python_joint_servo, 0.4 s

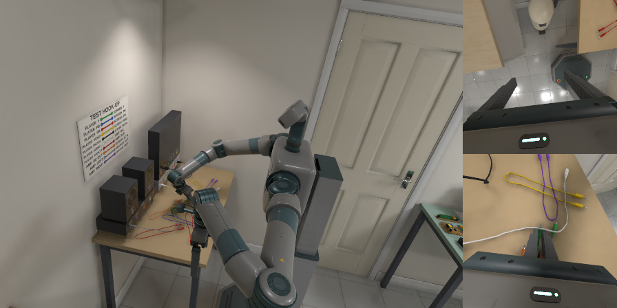R joints 63 28 -91 82 -117 107 173, 562 -291 817, -24 -50 -83, -90 43 0, 10. L joints 78 90 -66 142 -80 98 -127, 333 421 1115, 0 0 -100, 0 -100 0, 128. Torso joints 803. Base. Camera 209 1126 1918, 8 -88 -46, -98 -16 13
right.servo_j([1.104, 0.495, -1.587, 1.428, -2.034, 1.863, 3.011])
right.gripper.move(0.010)
left.servo_j([1.369, 1.566, -1.150, 2.484, -1.398, 1.704, -2.211])
left.gripper.move(0.128)
torso.move(0.803)
base.move(0.000, 0.000, 0.000)

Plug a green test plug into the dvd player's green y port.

right.servo_j([1.111, 0.468, -1.583, 1.408, -2.027, 1.874, 3.013])
right.gripper.move(0.000)
left.servo_j([1.368, 1.567, -1.150, 2.483, -1.398, 1.703, -2.213])
